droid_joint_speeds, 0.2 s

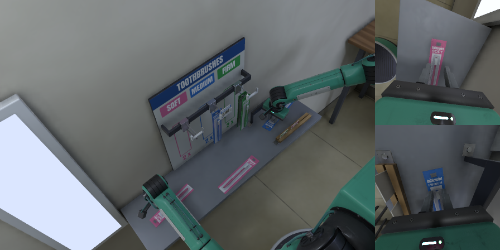R joints 65 38 -95 84 -119 68 -47, 629 -258 20, 13 -11 -98, 97 20 11, 22. L joints 22 21 0 86 18 -103 -86, 610 424 66, 10 4 -99, 99 11 10, 35. Torso joints 753. Base. Camera 96 508 1217, 53 -29 -80, -61 -78 -13

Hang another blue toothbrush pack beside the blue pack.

[0.06, 0.04, 0.04, 0.09, 0.04, 0.12, 0.13, 0.82, 0.00, 0.00, 0.00, 0.00, 0.00, 0.00, 0.00, 0.68, 0.000, 0.000, 0.000, 0.00]
